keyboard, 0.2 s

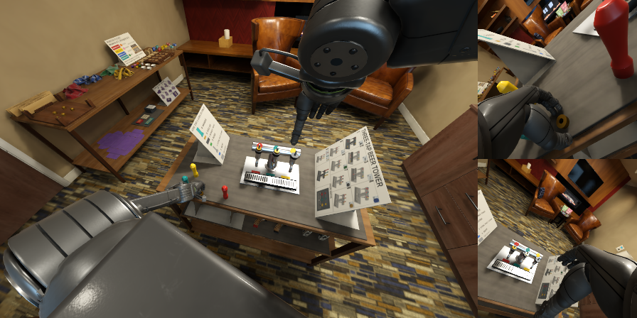R 128 204 259, 0 100 0, 49 0 87, 81, tips 13 -10 103, 18 89 104, 3 90 105, -11 90 102, -24 88 86. L -197 751 395, 0 100 0, -13 0 -99, 40, tips 12 -13 104, 20 -66 106, 5 -66 105, -8 -34 56, -18 -33 50. Base. Camera 774, 0 77 64, 100 0 0

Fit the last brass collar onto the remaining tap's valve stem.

L> f1
